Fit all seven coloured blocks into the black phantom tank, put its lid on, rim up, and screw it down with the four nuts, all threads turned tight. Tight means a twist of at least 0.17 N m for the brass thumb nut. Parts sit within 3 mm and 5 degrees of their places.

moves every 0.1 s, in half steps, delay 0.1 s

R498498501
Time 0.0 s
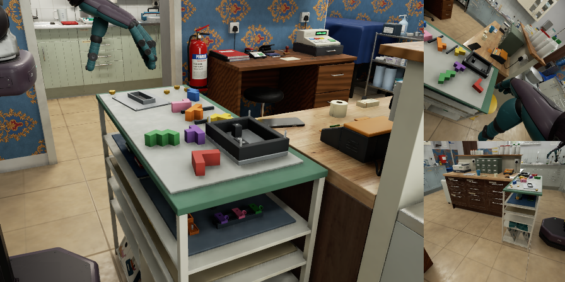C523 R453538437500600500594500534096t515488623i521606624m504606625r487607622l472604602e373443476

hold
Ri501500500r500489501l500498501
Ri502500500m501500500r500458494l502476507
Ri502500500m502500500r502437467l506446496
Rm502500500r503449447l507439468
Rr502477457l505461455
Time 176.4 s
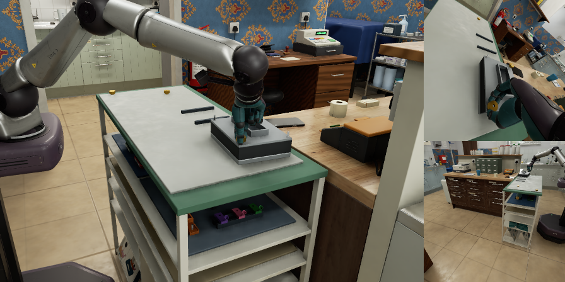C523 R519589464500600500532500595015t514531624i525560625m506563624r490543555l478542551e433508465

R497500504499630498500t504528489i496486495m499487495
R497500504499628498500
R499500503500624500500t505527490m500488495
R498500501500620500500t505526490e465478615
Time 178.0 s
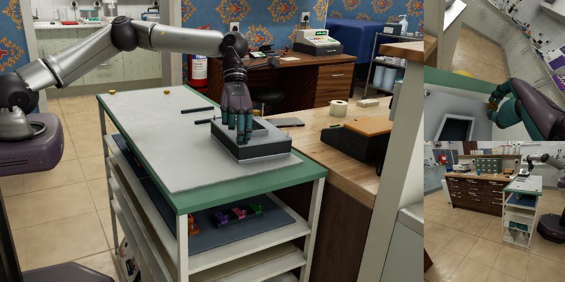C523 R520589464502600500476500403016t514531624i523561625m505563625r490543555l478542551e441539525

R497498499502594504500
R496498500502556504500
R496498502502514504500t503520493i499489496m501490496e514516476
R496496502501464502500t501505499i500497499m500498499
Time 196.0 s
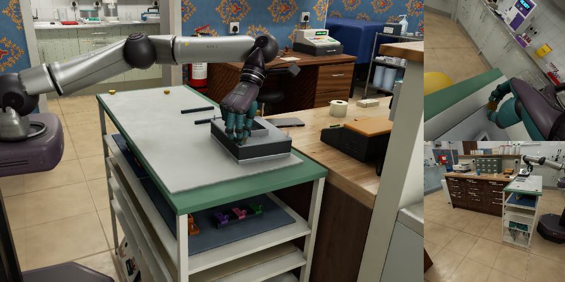C523 R519589464500600499439500421018t515530624i524563626m506563626r489542556l478542551e449544512

R496496502502428499500t500499500i500501500m500501500
R496496502500398500500t500497500i500503500m500503500
R496496502500380500500t499495499i500505499m500505499
R496496500497372499500t500495500i499506499m500506499r501498503l500499501e410422570
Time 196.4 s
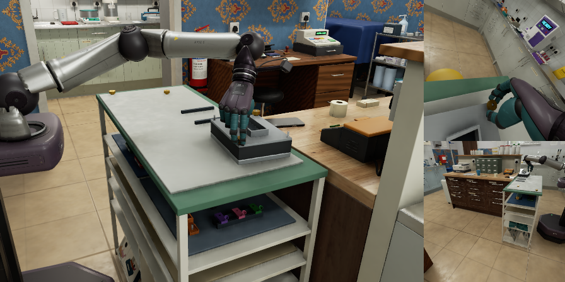C523 R519589464500600501486501401025t515528624i524567626m506567626r489542556l478542551e439538526

R495496498497370499500i499505499r500498506l501498505
R494498497497370499500i500501500r500498505l501499504
R494500494497372499500i500499500m501500500l500500504
R494502494498376496500m501499500r500500502l500499504
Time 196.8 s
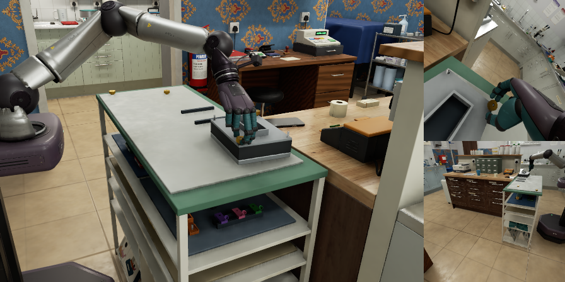C523 R519589464499600502559502420032t515524624i524571626m506571625r490540562l478540555e425518526

R495502496498380496500r500500502
R496498497498384496500m500499500r500500502l501499503e466390322
R497494499498386496500r500500502
R497492499500386496500r500500502
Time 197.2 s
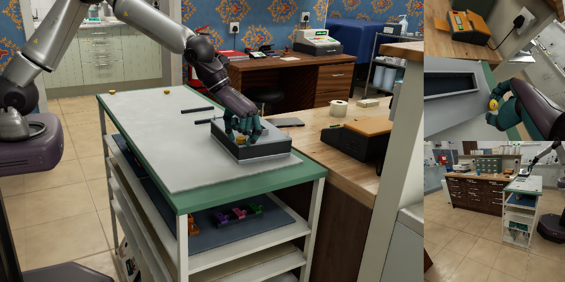C523 R518590464498600501597502477031t515524624i524570626m507570625r490540564l479539559e419498498

R497492499500382496500r500500502e504484349
R499492498500378496500e522510374
R499494498502374495500e541532395
R501496497503372496500
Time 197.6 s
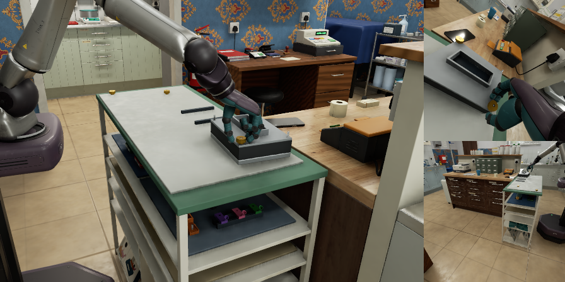C523 R519589464499600499588502547031t515524624i524570626m507570625r490540566l479539560e422498475

R498498496503370496500
R498500496502370499500
R498502496502370499500
R498502496502376499500
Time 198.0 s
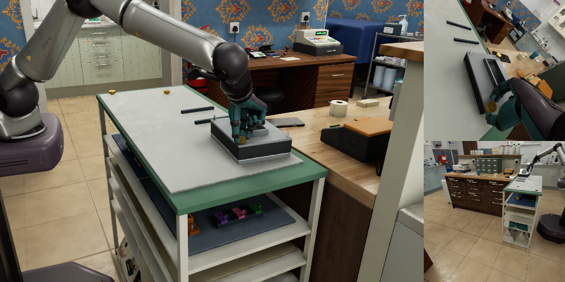C523 R519588464500600499530501596031t515524624i524570626m507570625r490540566l479539560e434511463

R497504499500386500500
R497502499500412500500
R496502502501446502500
hold
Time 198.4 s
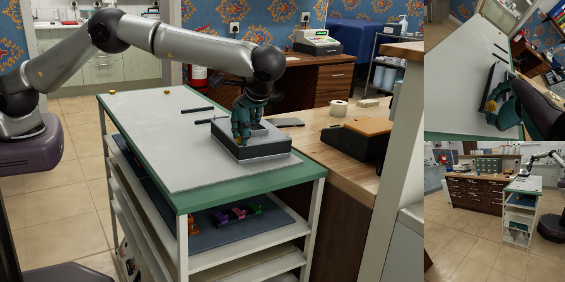C523 R519589463500600500475500597031t515524624i524570626m507570625r490540566l479539560e445527459

R496500500
hold
hold
Rt500504500i500494500m500495500
R498498501499502498500
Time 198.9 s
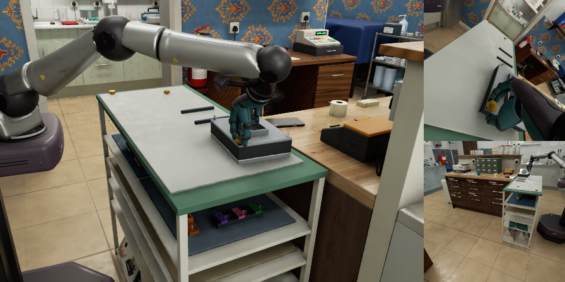C523 R519589463500600500471500596029t515525624i524569626m507569625r490540566l479539560e446529459

R498498501499504498500t500504500i500494500m500495500
R498498501500508500500t500503500i500496500m500496500
R498500501500514500500t500503500
R497500499500526500500t501507498i499495498m500496498
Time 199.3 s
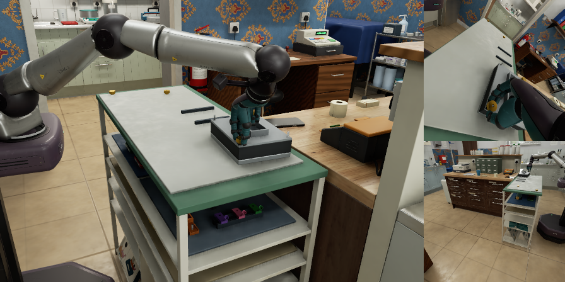C523 R519589464500600500476500597021t515528624i524564626m507564626r490540566l479539560e445527459

R497498499500550500500t502524491i498487495m499489495r500501498l500500498e465444508
R497498499500576500500t505536483i497481492m499483491r500500497l501500497
R496496500500600500500t504533485i497482493m499484492
R496496502499614498500t504532486i497482493m499484493r500500497l501501497
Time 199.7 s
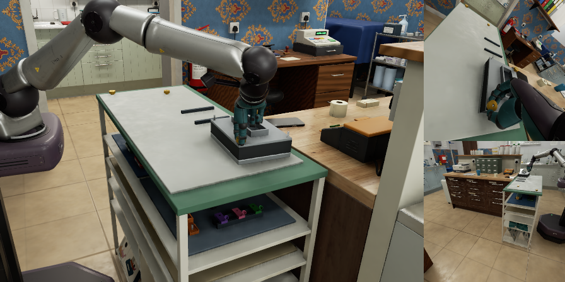C523 R519589463499600500516500599016t515531623i524562625m507562624r490540563l479539557e438515461

R495496503499622498500t504530487i497483494m499485494r500500497
R495496503499624498500t503528489i497484495m499487495l500500498
R495498503499624498500t503523492i498487496m499489496r500500497l500500498e431430574
R495498503499624498500t502518494i498490497m499492497l500500498
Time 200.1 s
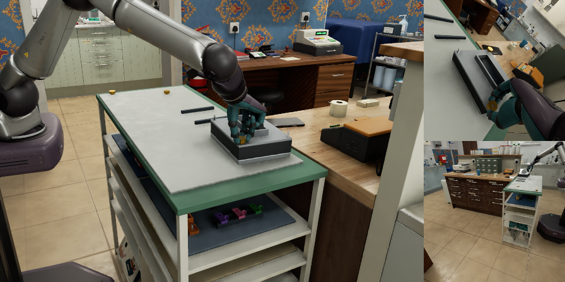C523 R519589464499600500579501562016t515531624i524562625m506562625r490540560l479540554e424500470

R496498502499620498500t502512497i499492498m500494498r500501497l500501498
R496500502500618500500t502507498i499495498m501497498l500501498
R496500502500614500500t502506499i499495499m501497499r500501498e489508645
R496500502499610498500i499494498m500495498r500501499l500501499
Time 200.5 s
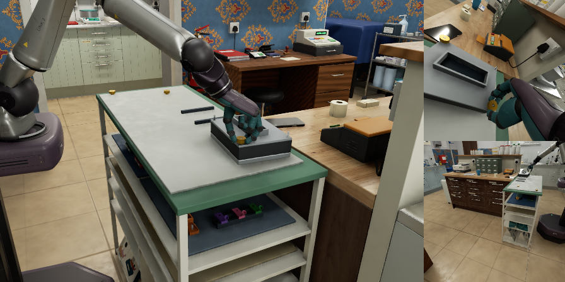C523 R519589464499600501600501494018t515531624i524563626m506564625r490541557l478541552e419496489

R497500504497610499500t502511497i498491497m500492497r500502499
R497498504496612500500t502517494i498488496m499489496
R497496504496618502500t502518494i498488496e537640680
R498496505496622502500t502519493i498487495
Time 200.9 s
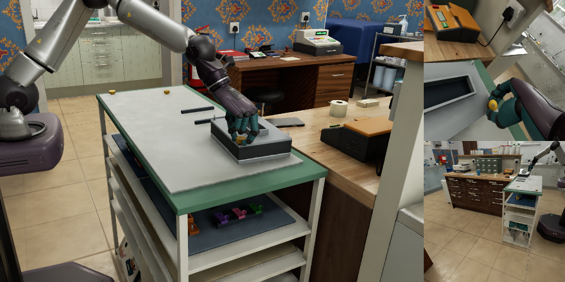C523 R519589464500600502574501432017t516531624i524563625m506562625r490543556l478541551e423510520

R500496504496624502500i497487496
R500496504496624502500t501518494
R499498503498624501500r499501499
R501498502498624501500
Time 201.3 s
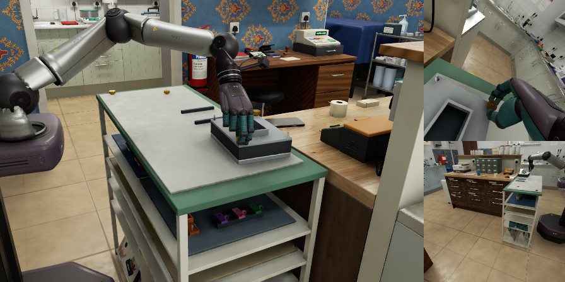C523 R519589464501600501507501400017t515531624i524563626m505563625r490543556l478541551e434534530

R498498501500620500500t501516495i498488496m500492497
R498498501501610502500t501514496i499489497
R498498501501584502500t501513496i499490497m501493497
Rt501512496
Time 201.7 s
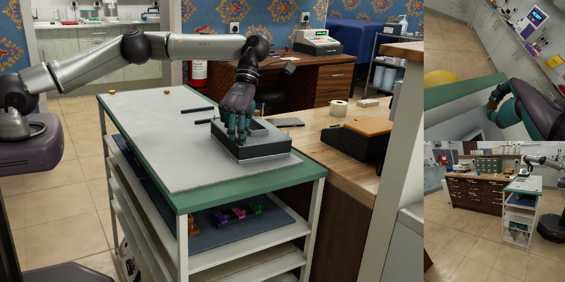C523 R519589464501600499444500417017t515531624i524563626m506563625r489543556l478541551e447543515

R498498501503502501500t501507498i499495498m500496498e505506493
R496496502503456501500t500501500i499500500m499499500e473490551
R497496504502418499500t500499500i500502500m499502500
R497494504500392500500t500496500i500504500m499504500
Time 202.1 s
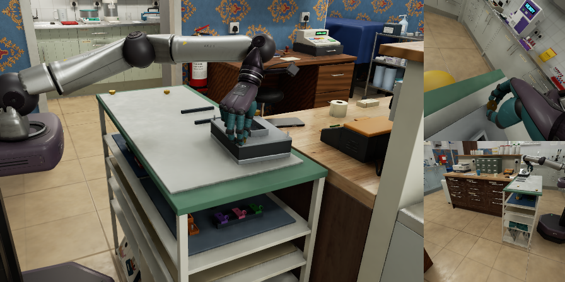C523 R519589464500600501457501410020t515530624i524565626m506564625r489543556l478541551e445542520

R496496502499378498500t500494500i500506500m500506500r500499502l500500502
R497496499497372499500i499505499m501506500r500498503
R494498497497370499500r500498507l501498505e416396521
R494498497497370499500i500500499m501501500r500500504l501499503
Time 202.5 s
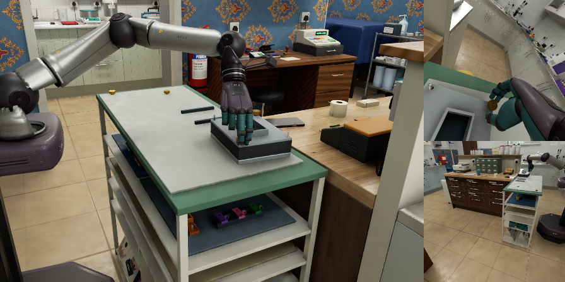C523 R519589465500600502530502405032t515525624i524571625m506571625r490541560l478541554e430528530

R494500497497372499500i500499500m500499500r500500503
R495502496496374497500r500500502l500500502
R495502496498380496500
R496498497498384496500r500500502
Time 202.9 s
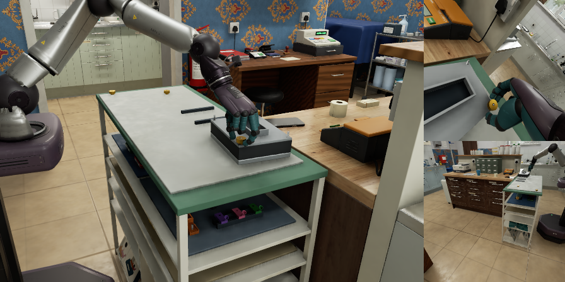C523 R518590464498600501587502451031t515524624i524570625m506570625r490541563l478540557e421504511

R497492499500388496500r500500502l500500502e481432321
R500492500500386496500
R500492500500382496500r500499501
R502492499500376496500r500499501l501499501
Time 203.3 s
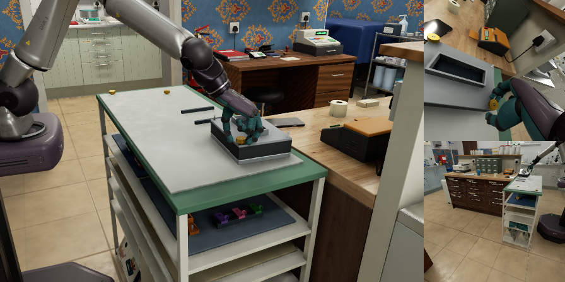C523 R518589464498600500599502517031t515524624i524570625m506570625r490541565l478540559e420496483

R501492497502372495500
R501496497503370496500
R498498496504370498500
R498500496502370499500e582592441
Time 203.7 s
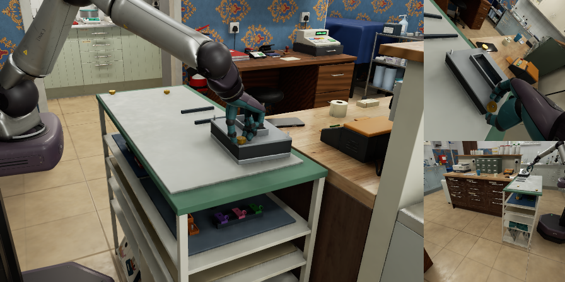C523 R519589464500600499559501581031t515524624i524570625m506570625r490540566l479539560e428504466

R498500496502370499500
R499502498502378499500
R497502499500392500500
R497502499500422500500
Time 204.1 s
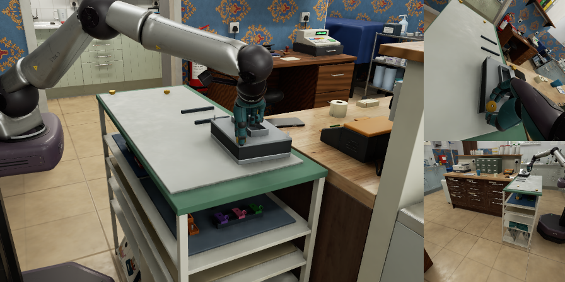C523 R519589463501600500490500599031t515524624i524570625m506570625r490540566l479539560e442522460

hold
hold
hold
hold
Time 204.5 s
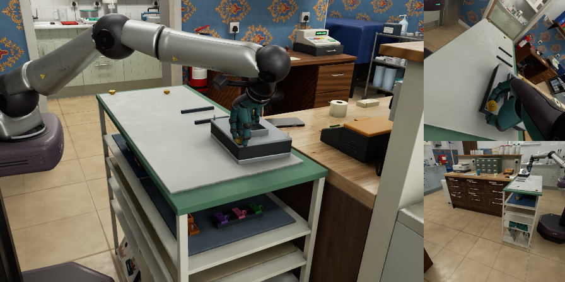C523 R519589463500600500472500596031t515524624i524570625m506570625r490540566l479539560e446528460

Rt500501500i500498500m500498500
Rt500504500i500496500m500495500
R498498501500502500500i500496500m500495500
R497498499500506500500i500496500m500495500
R496498500500514500500t500503500i500496500m500496500
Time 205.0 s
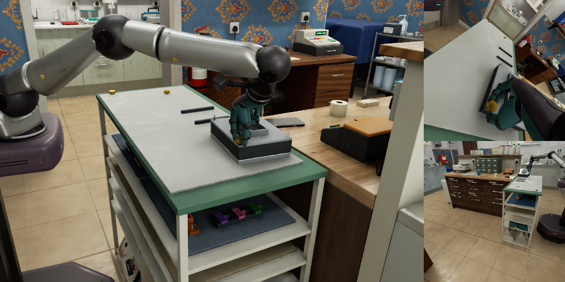C523 R519589463500600500473500596023t515527624i524566625m506565625r490540566l479539560e446528459

R496498500500526500500t500503500
R496498500500552500500t500501500i501500500m500499499
R497498499500576500500t501513496i499494498m500493497r500500499l500500499
R496498500500600500500t503526490i498487496m499486494r500500497l501500497e435406522
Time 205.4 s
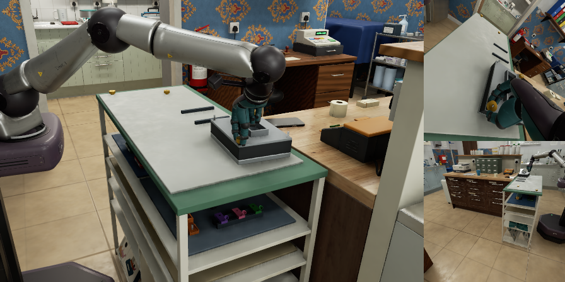C523 R519589463500600500493500600020t515529624i524564625m506564625r490540566l479539560e440519459

R496498502499614498500t505536483i497482493m499481491
R496496502499622498500t505534484r500500497l501501497
R496496502501624497500t505533485r500500497l501500497
R496496502501626497500t504530488i497485495m500484493
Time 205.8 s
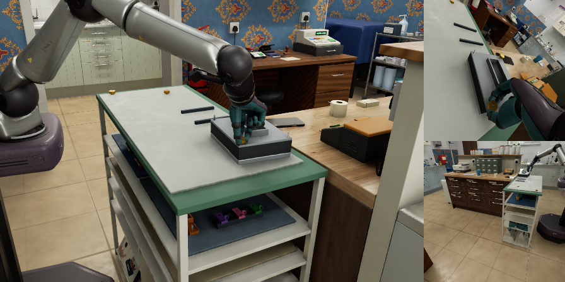C523 R519589463499600500558501582015t515531623i524562625m505562625r490540562l479539556e427503467

R496498502499626498500t503526490i498488496m500487494r500500497l500500498
R496498502500622500500t503520493i498491497m500489496r500501497l500500498
R495498503500618500500t502514496i499493498m500492497l500500498e473482625
R495500503499612498500t501508498i499496499m500494498r500501497l500501498
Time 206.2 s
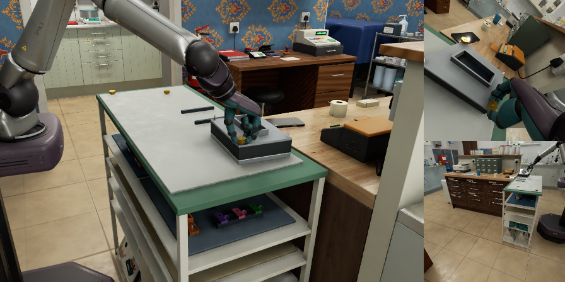C523 R519589464499600501598501520016t515531623i524562625m506562625r490540559l479539553e419495483

R496500502497610499500t501506499i499496499m500495498
R496500502497610499500t501505499r500501498l500501499
R497498504498614501500t501509497i499493498m500492497l500501499e528608697
R497496504497618499500t501515495i498490497m500490496r500502499
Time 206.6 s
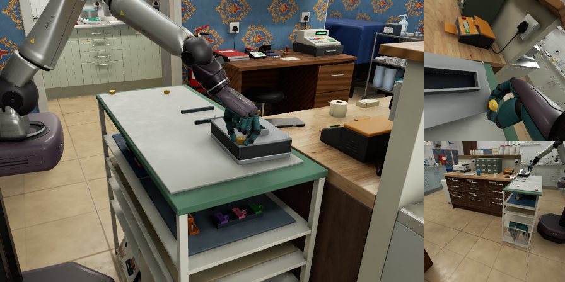C523 R519590464500600502589501455018t516531624i524563625m506563625r490541557l478540552e421504512

R500496504496622500500t501517495i498489497m500489496
R500496504496624502500t501519493i498489496m500488495l500501500
R500496504498626501500
R499498503498626501500t502517495i498490497m499489496
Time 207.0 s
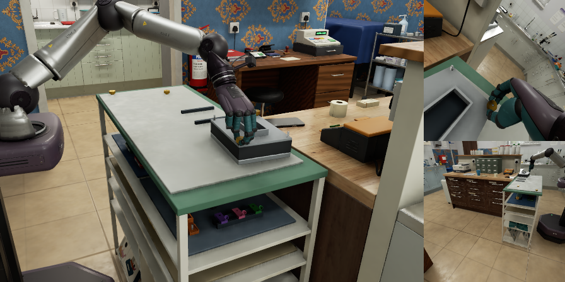C523 R519589464500600501535501406016t515531624i524562625m507563625r490543556l478542551e430529531

R499498503498624501500i498491497
R499498503499620503500
R498498501501608502500t501513496i498492498m500491497
R498498501501584502500t501510497i499493498m500492497
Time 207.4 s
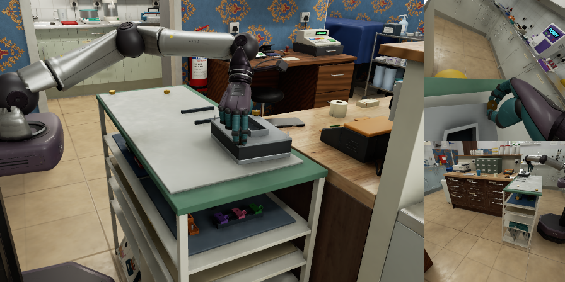C523 R519589464501600500462500407016t515532624i524563625m506563626r490543556l478542551e445542519

Rt501508497i499494498m500493497
R498498501503502501500t500505499i499497499m500496499e507510492
R496498502503456501500t500501500i499500500m500499500
R497496504503418501500t500499500i500502500m500502500
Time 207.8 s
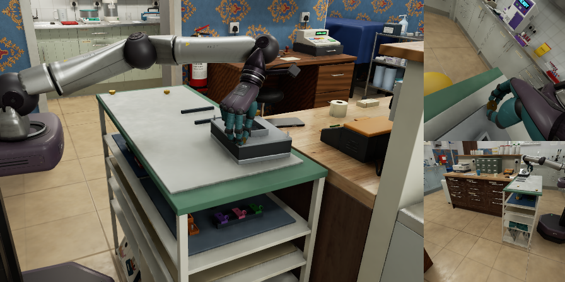C523 R519589464500600500442500419018t515530624i524563625m506563626r490543556l478542551e447544515

R496496502500392500500t500497500i500504500m500504500
R496496502499378498500t499494500i500505500m500507500r500499502l500499501
R496496500497372499500i500505499m500507499r500498504l501498503e410416561
R495496498497370499500i500503500m500504499r500499503l501498506
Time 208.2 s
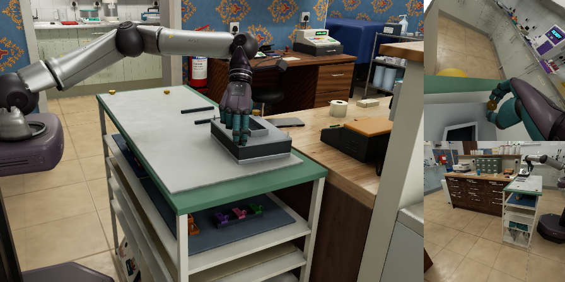C523 R519589464500600502501502400028t515526624i524569626m506569626r490542557l478541552e433532530

R495498496497370499500i500501500m500500499r500499506l500500504
R495500496497372499500i500499500l500500502
R495502496498376496500l500500502
R496500497498380496500i500499500r500500502
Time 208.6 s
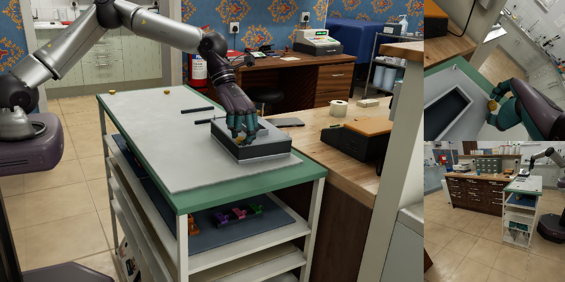C523 R519589464498600501571502429031t515524624i524570625m506570625r490541563l478540556e423509519

R497496499498384496500r500500502e471400318
R498492501498388496500l500500501
R498492505500386496500
R500492512503380496500i501495499r500499501e509492354
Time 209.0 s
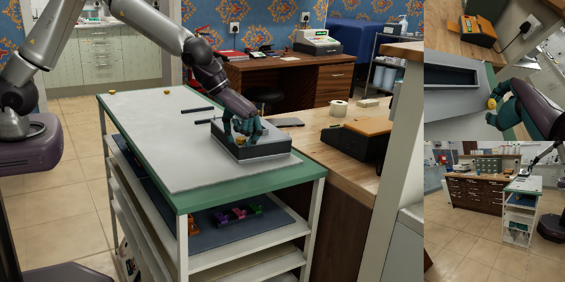C523 R518590462498600499599502489033t515524624i522574626m506570625r490541565l478540558e419496488

R500492516503372496500i503493499l501500501e526516376
R498492522505368497500i504492499e543538396
R496492523505364497500i505493499l501499501e558556411
R498494501503368496500i501500500
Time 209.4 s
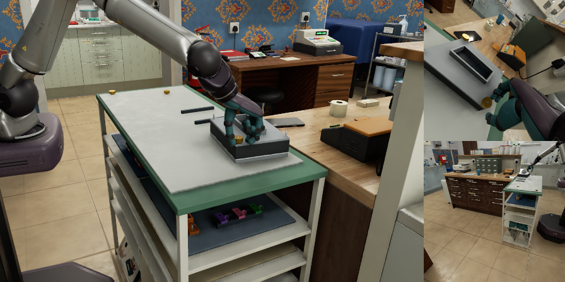C523 R519589464499600499580501559030t515524624i524568625m506570625r490540566l479540559e425500470

R499500494502368499500i500502500
R500502496503370501500
R498502496503378501500
R498502496502392499500
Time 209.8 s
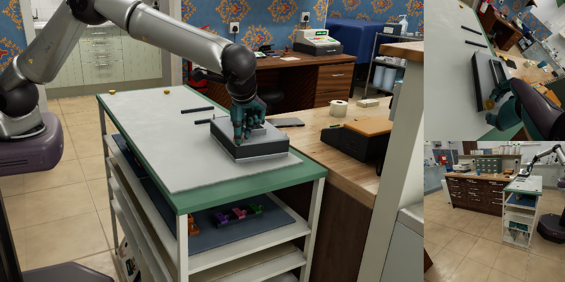C523 R519589464500600499515501599031t515524624i524569625m506570625r490540566l479539560e439517460

R496500497500422500500
R495500498500458500500
Ri499498500
hold
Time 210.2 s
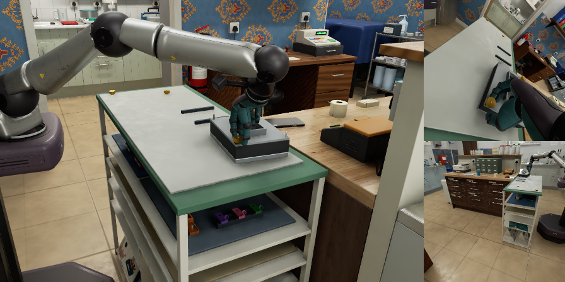C523 R519589464501600500472500596032t515524624i524572625m506570625r490540566l479539560e445527459

Ri499497500
Ri500496500
R494500506
R486500512t500502500m500498500
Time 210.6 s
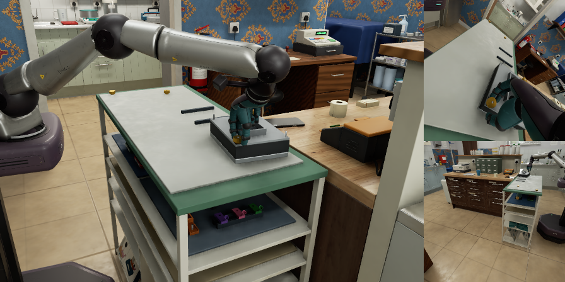C523 R519589464500600500472500596032t515524624i524571626m506570625r490540566l479539560e445527459

R484498513t500511500i500499499m500489500
Rm501489500
Ri500499500
Rt502514495i499490498m500497497r500501499l500500499
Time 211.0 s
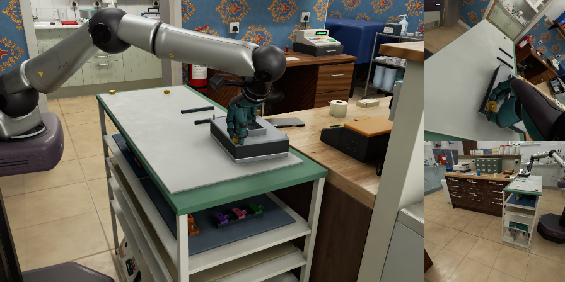C523 R517589465500600500472500596023t514529625i524570625m507563626r490540566l479539560e444524460

Rt504531486i498482495m499489493r500500497l500500497
Rt507543476i497477492m498482489
R496498502500524500500t507541478i498481493r500500497l501500497
R496498505500560500500t507541477i497479492m500480490r500500497l501501497e463442507
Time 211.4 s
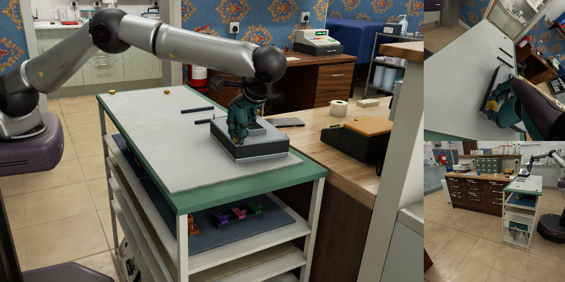C523 R517590465500600500475500597014t514533623i524563624m504561623r491540563l479539557e443524460

R496496505500596500500m502482492
R494496506500620500500r500500497l500500498
R492498502502630499500t508542477r499500497l500500498
R494498501502634499500
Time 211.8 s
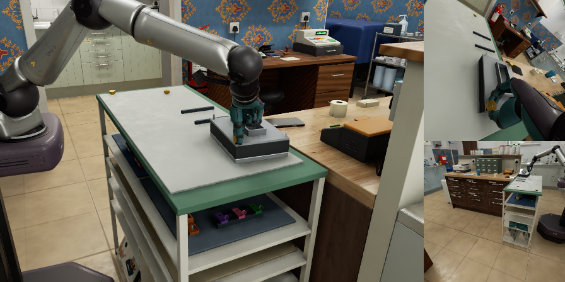C523 R518590465500600500538500592014t509532623i524561624m510562624r491540560l479540554e432508463

R495498503500636500500t514542477i496482493m495481490r500501498l500501498e423420572
R495498503500636500500
R495498503499630498500t517542477m495480490r500501498
R495498503499622498500
